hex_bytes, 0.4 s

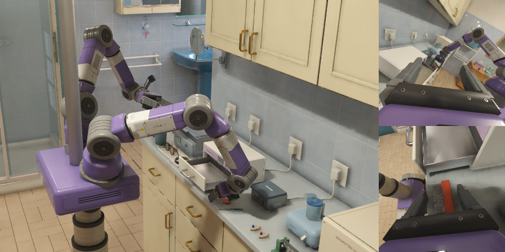R 138 886 1618, -32 70 65, 90 0 44, 73. L -95 617 1913, 70 7 -71, -67 -28 -69, 94. Camera 905, 1 35 94, 100 -2 0

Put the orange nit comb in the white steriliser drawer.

800800800800800800840800800800800800800000
